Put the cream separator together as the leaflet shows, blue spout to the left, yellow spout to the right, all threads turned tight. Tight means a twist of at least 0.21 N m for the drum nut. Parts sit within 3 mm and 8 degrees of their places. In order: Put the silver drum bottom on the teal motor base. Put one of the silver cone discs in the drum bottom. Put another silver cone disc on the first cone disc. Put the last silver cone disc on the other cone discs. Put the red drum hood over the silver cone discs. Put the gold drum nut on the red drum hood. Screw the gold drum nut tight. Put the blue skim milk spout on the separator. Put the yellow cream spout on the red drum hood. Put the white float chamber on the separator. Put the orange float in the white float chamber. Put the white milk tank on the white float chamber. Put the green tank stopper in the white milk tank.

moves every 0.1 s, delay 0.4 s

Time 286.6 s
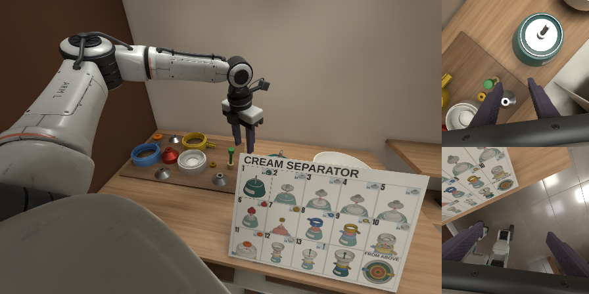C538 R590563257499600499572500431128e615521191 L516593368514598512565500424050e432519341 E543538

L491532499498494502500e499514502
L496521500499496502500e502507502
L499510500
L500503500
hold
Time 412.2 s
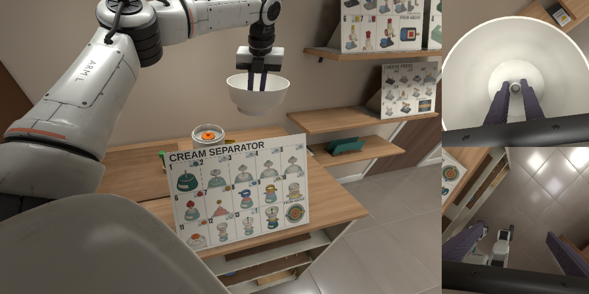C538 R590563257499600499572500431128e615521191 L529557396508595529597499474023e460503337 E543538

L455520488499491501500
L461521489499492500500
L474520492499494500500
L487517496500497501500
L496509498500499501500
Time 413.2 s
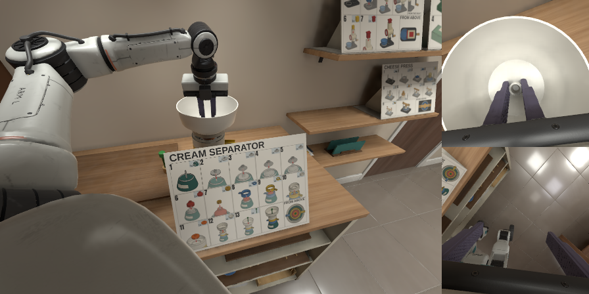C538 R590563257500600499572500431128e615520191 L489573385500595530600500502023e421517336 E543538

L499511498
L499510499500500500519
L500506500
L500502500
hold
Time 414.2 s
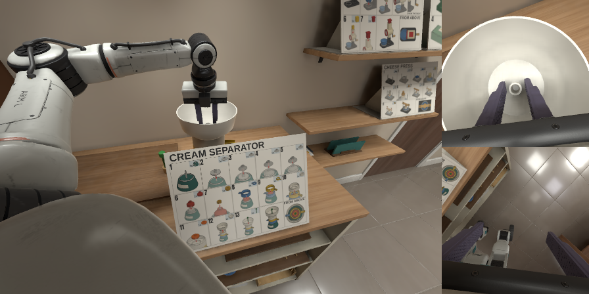C538 R590563257500600499572500431128e615520191 L489578385500596530600500501042e420519336 E543538

L500480500
L500467500
L500459500
L501455500500504500500
L501453501501510500506e505483496
L500450501502520500500
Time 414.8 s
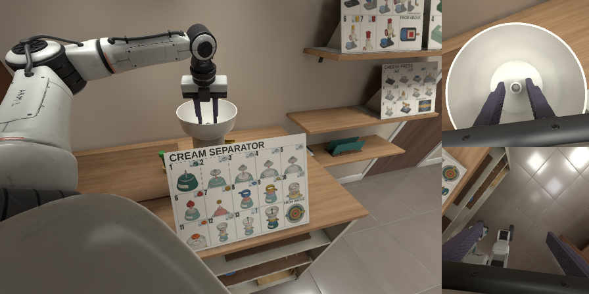C538 R590563257500600499572500431128e615520191 L489572385500596530600500501042e420518336 E543538

L500449501502529500500
L499455503502533500500
L497462504503533499500
L494469505503532499500
L490477506502530499500e497497497
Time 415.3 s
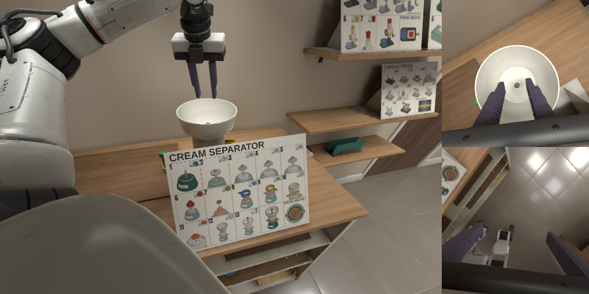C538 R590563257500600499572500431128e615520191 L489546385507595530598499479044e422511334 E543538

L485490509502529499500e493502497
L479504512502528498500
L472523515502530498500
L466538514501532498500
L463544508501533498500
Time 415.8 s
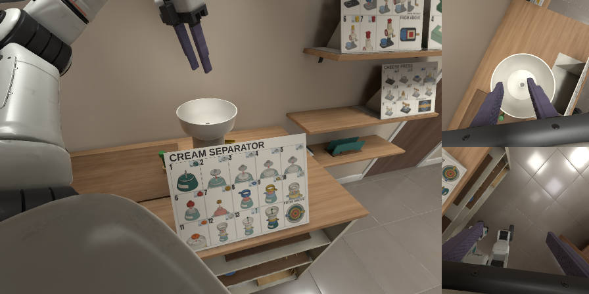C538 R590563257500600499572500431128e615521191 L485528388527593524568499427048e420508332 E543538

L463544501501534498500
L463544491501534498500
L462545484501533498500
L464546479500533497500
L467547477499534498500
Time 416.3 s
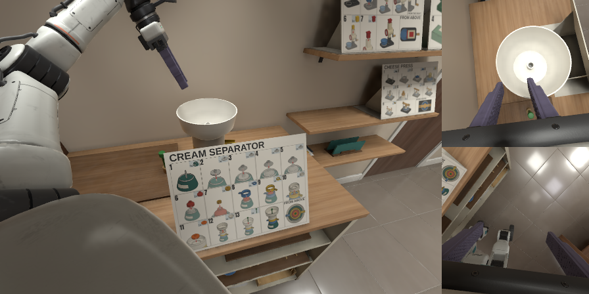C538 R590563257500600499572500431128e615520191 L468545393540592505514499401048e413520332 E543538

L472550479499534498500
L477552483499533498500
L484550488499531499500
L490546492499527499500e512498508
L495535496499520499500e513496509
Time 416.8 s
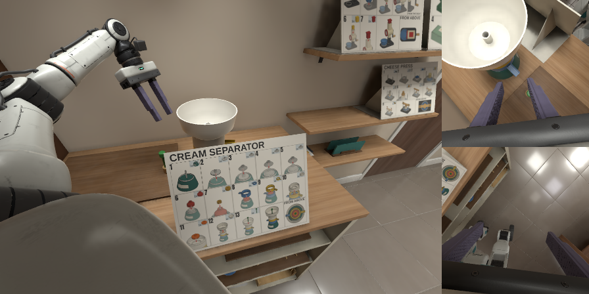C538 R590563257500600499572500431128e615521191 L449571384539589478452500412048e405532329 E543538

L497522498500513499500
L498512499501507500500
hold
hold
hold
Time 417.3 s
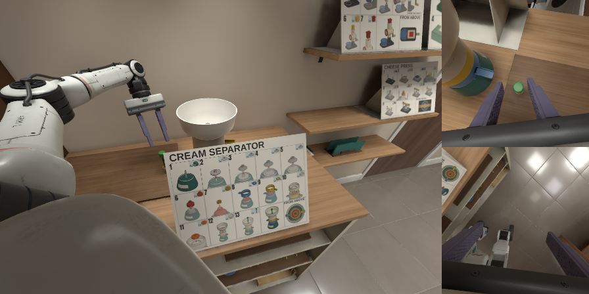C538 R590563257500600499572500431128e615520191 L442594378527587459416500445048e408533332 E543538

hold
L500506500
L500513499
L500518499
L500519500
L500515500
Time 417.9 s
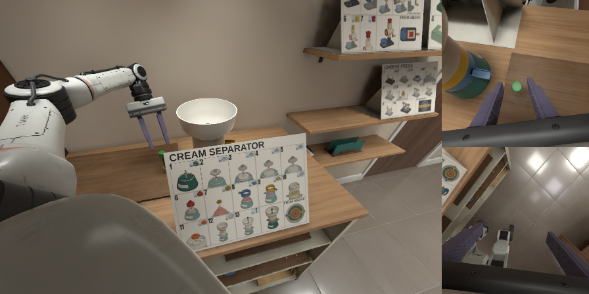C538 R590563257500600499572500431128e615520191 L442596378525588459414500448048e409534333 E543538

L500510500500499500466
L500506500
hold
L500501500
hold
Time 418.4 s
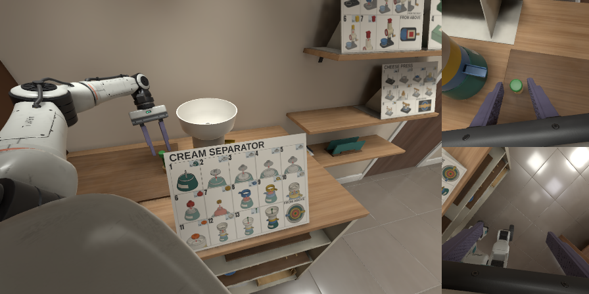C538 R590563257500600499572500431128e615520191 L442605378525588459414500448048e409535333 E543538

hold
hold
hold
hold
hold
L500490500
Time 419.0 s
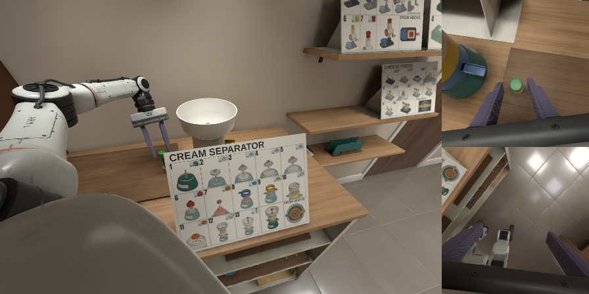C538 R590563257500600499572500431128e615520191 L442606378525588459415500448046e409536333 E543538

L500479500
L500469500500498500500
L501463501499494500500
L504461504499488500500
L506461508499483500500
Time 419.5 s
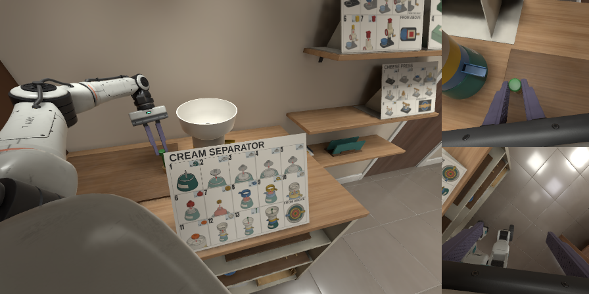C538 R590563257500600499572500431128e615520191 L442603378525588459415500448024e409535333 E543538

L508462511500481500500
L511465514500481500500
L512469516500481500500e505489503
L511473517500481500500e504487501
L511474517500481500500e505489503
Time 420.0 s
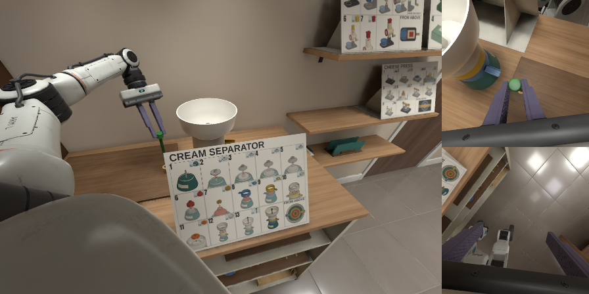C538 R590563257500600499572500431128e615520191 L444583381533588465428500431024e407533331 E543538

L512475518500481500500
L514475521500481500500
L514474523500481500500
L515473522500481500500
L515473522500481500500
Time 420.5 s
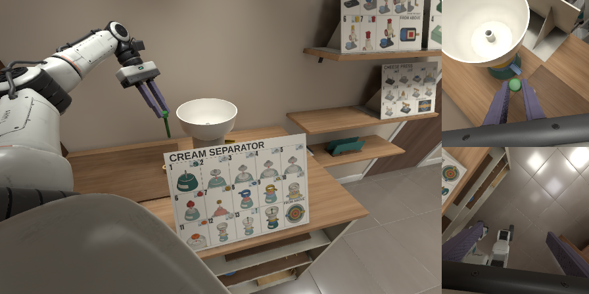C538 R590563257500600499572500431128e615521191 L450567390544588479458500409024e409528332 E543538

L515473520501481500500
L515474517501481500500
L515474513500481500500
L515473510500482500500e505485498
L517469505500486500500
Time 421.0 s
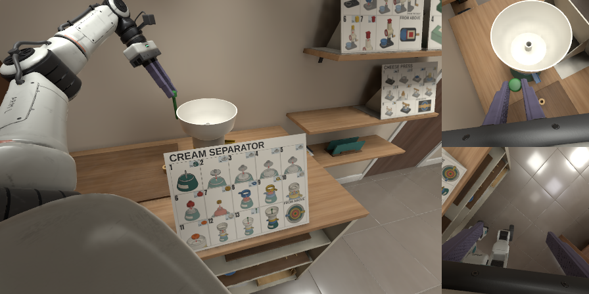C538 R590563257500600499572500431128e615521191 L458552402548588496493499400024e416521335 E543538

L520463500500490500500
L523459492500494500500
L526457484
L525458476
L524462470e504481491
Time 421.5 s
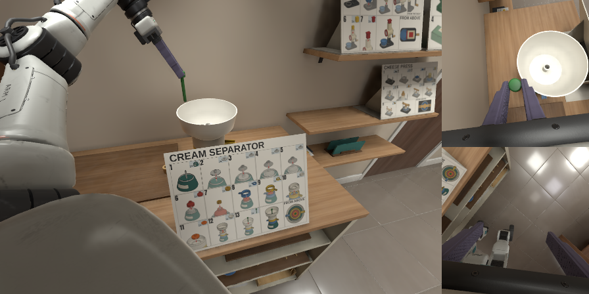C538 R590563257500600499572500431128e615521191 L467536407547588511525499403024e420513334 E543538

L524473467
L524488468
L519513474
L514535481
L508548488
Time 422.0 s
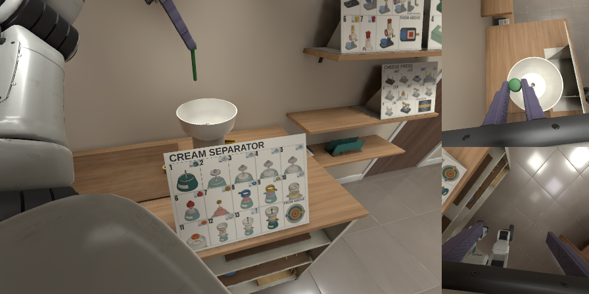C538 R590563257500600499572500431128e615521191 L480514395546588514528500404024e427502332 E543538

L504552494e476531499
L501551498e480528498
L500545499e484525498
L500534500
L500523500
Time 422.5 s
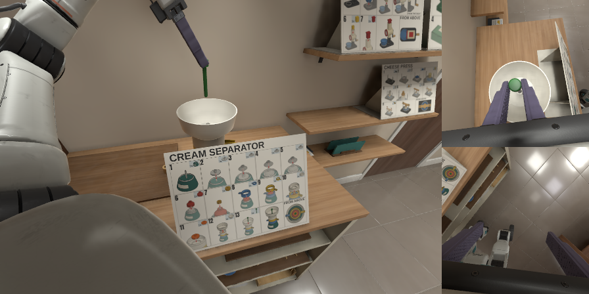C538 R590563257500600499572500431128e615520191 L489527384546588514528500404024e416511331 E543538

L500512500
hold
hold
hold
hold
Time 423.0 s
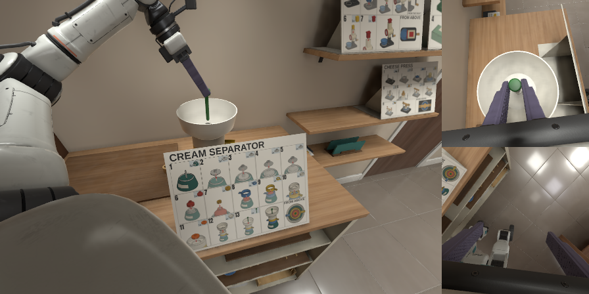C538 R590563257500600499572500431128e615520191 L489547383546588513528499404024e409523330 E543538

L499505500502500500500
L498511500503500500500
L498516500
L500518500
L500516500
L500512500500500500520
L500506500500500500500
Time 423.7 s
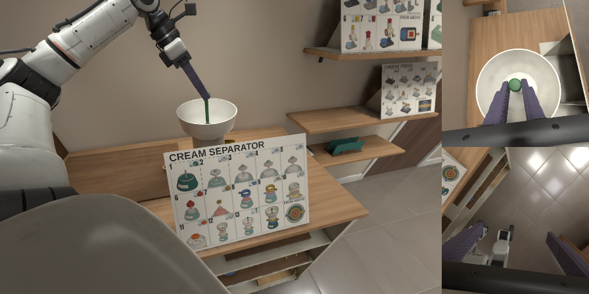C538 R590563257500600499572500431128e615520191 L488549384546587515528502404024e407525330 E543538

L500503500
hold
hold
hold
hold
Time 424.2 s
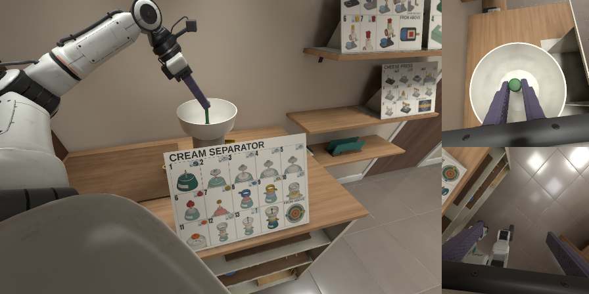C538 R590563257500600499572500431128e615520191 L488556383547587515528502404024e405529329 E543538

hold
hold
hold
L500492500
L500483499
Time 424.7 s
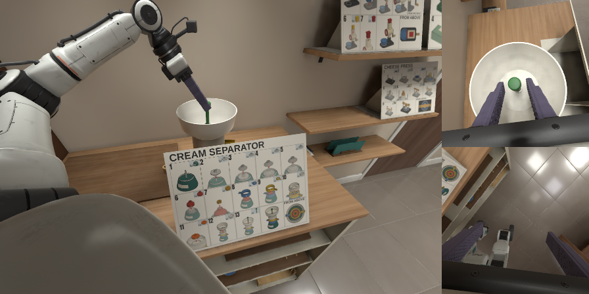C538 R590563257500600499572500431128e615520191 L488557383546587515528502404044e405529329 E543538

L498472494
L496465488
L494466480
L493474475
L494487478
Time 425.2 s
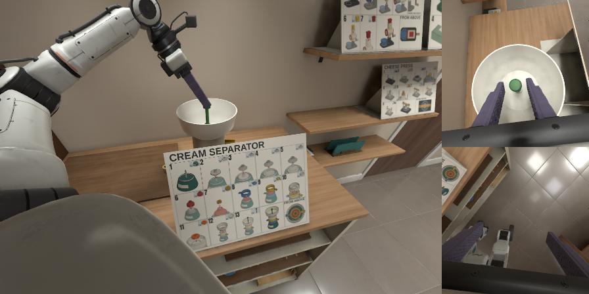C538 R590563257500600499572500431128e615520191 L488553383546587515528502404044e406528329 E543538

L496498486
L499502494
L500501498
hold
hold
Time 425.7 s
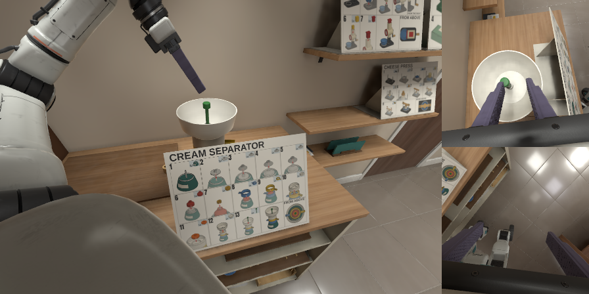C538 R590563257500600499572500431128e615520191 L485538373546587516528502404044e405526329 E543538

hold
hold
hold
hold
hold
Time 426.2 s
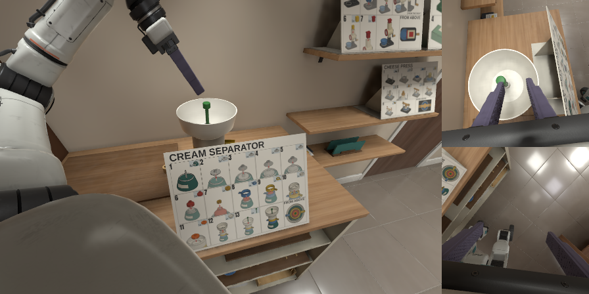C538 R590563257500600499572500431128e615520191 L485539371546587515528502404044e404526328 E543538

hold
hold
hold
hold
hold
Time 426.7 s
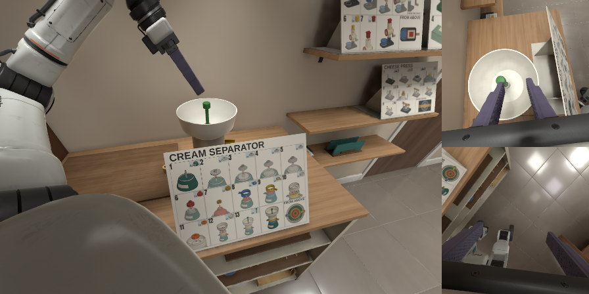C538 R590563257500600499572500431128e615520191 L485539371546587515528502404044e405526328 E543538

done
